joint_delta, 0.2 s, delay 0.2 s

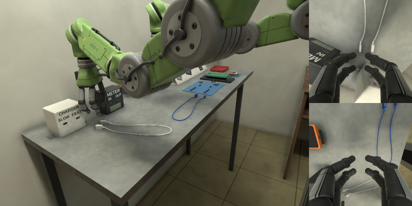R joints -6 -26 90 49 119 149 -55, 469 -156 120, 0 0 -100, -100 0 0, 23, tips 18 -19 146, 18 19 147, -18 19 147, -18 -19 147. L joints -12 25 23 65 57 -144 5, 592 92 65, 2 0 -100, -43 90 -1, 19, tips 18 18 147, 18 -18 146, -18 -19 146, -18 19 146. Torso joints 741. Base. Camera 26 495 343, 55 -74 -38, -82 -57 -5

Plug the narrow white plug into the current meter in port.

R499502500497499501500501i500501500m500501500r500499500 L500522485479492509483501t500500500i500500500m500501500r500499500 B500500500
